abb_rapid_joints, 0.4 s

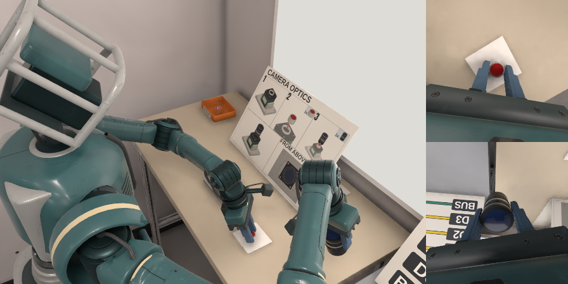R joints 96 64 -84 107 -100 88 -154, 499 -325 179, 33 -6 -94, -26 95 -15, 49. L joints 64 1 -78 93 -130 87 43, 420 -124 25, 25 -23 -94, -68 -74 0, 27. Torso joints 382. Base. Camera 17 -680 854, 37 70 -60, 88 -48 -2
T_ROB_R: MoveAbsJ [95.6,64.2,-84.3,106.9,-100.3,87.8,-154.1], vmax, fine, tool0;
T_ROB_R: g_MoveTo 48.8;
T_ROB_L: MoveAbsJ [63.5,1.5,-78.3,92.8,-129.9,86.7,42.5], vmax, fine, tool0;
T_ROB_L: g_MoveTo 27.4;
Set_torso [381.6];
Set_base [0.0,0.0,0.0];

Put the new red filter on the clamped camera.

T_ROB_R: MoveAbsJ [95.5,64.3,-84.3,107.1,-100.3,87.8,-154.0], vmax, fine, tool0;
T_ROB_R: g_MoveTo 38.2;
T_ROB_L: MoveAbsJ [66.0,0.7,-74.8,94.4,-127.4,91.1,42.6], vmax, fine, tool0;
T_ROB_L: g_MoveTo 20.9;
Set_torso [382.4];
Set_base [-0.1,0.0,0.0];
